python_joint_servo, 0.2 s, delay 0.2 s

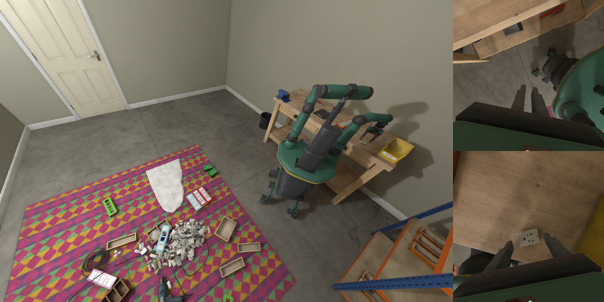R joints 7 17 -47 85 13 83 127, 363 -483 934, 0 0 -100, -2 -100 0, 76. L joints 48 -3 52 84 2 97 -62, 388 160 1032, 0 0 -100, -92 -40 0, 16. Torso joints 408. Base. Camera -1290 366 1864, 64 25 -72, 43 -90 7
right.servo_j([0.114, 0.297, -0.820, 1.484, 0.220, 1.454, 2.223])
right.gripper.move(0.076)
left.servo_j([0.843, -0.047, 0.912, 1.471, 0.037, 1.701, -1.083])
left.gripper.move(0.016)
torso.move(0.408)
base.move(0.000, 0.000, 0.000)

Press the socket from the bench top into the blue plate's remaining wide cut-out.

right.servo_j([0.109, 0.300, -0.816, 1.550, 0.224, 1.386, 2.218])
